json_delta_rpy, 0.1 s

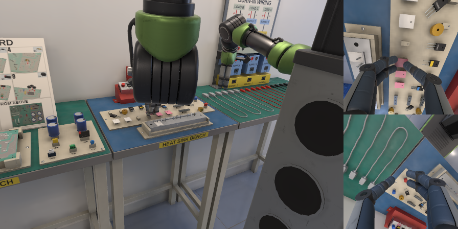R 446 -253 112, 0 0 -100, -71 71 0, 23, tips 0 -21 145, 12 20 146, -12 20 146. L 470 68 38, 0 0 -100, 100 0 0, 12, tips 0 14 146, 12 -15 147, -12 -15 147. Base. Camera -227 386 392, 77 -46 -43, -48 -87 7

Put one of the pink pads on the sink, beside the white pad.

{"left": {"position": {"x": -12.4, "y": -2.9, "z": 6.2}, "grip": 0.00}}
